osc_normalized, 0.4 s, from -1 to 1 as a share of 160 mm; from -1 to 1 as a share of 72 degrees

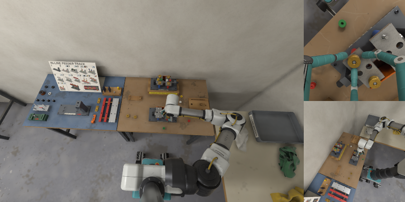R 448 -114 93, 0 0 -100, 95 32 0, 35, tips 0 -23 200, 21 12 199, -21 12 200. Base. Camera 40 -4 1172, 45 3 -89, 5 -100 0

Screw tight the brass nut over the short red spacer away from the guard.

[0.000, 0.000, 0.000, 0.000, 0.000, 0.000, 0.73, 0.000, 0.055, 0.000, -0.038, -0.020, 0.003, 0.047, -0.023, 0.000, 0.000, 0.000, 0.000]
